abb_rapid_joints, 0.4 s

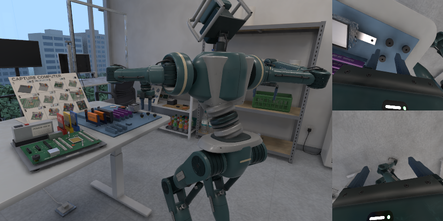R joints 95 135 -82 131 -85 100 -118, 141 -498 167, 1 1 -100, -91 -42 -1, 110. L joints 85 41 -93 94 86 -83 3, 488 185 66, -1 -1 -100, -78 -63 1, 42. Torso joints 307. Base. Camera -676 610 413, 86 -42 -28, -44 -90 3
T_ROB_R: MoveAbsJ [94.5,135.1,-82.0,131.4,-84.5,99.8,-118.2], vmax, fine, tool0;
T_ROB_R: g_MoveTo 110.0;
T_ROB_L: MoveAbsJ [84.9,40.6,-93.4,94.0,86.4,-83.5,2.7], vmax, fine, tool0;
T_ROB_L: g_MoveTo 42.2;
Set_torso [307.3];
Set_base [0.0,0.0,0.0];

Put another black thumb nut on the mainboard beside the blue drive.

T_ROB_R: MoveAbsJ [94.6,135.1,-82.0,131.4,-84.5,99.8,-118.2], vmax, fine, tool0;
T_ROB_L: MoveAbsJ [84.6,36.2,-92.9,89.9,86.0,-83.4,3.6], vmax, fine, tool0;
Set_base [0.0,0.1,0.0];
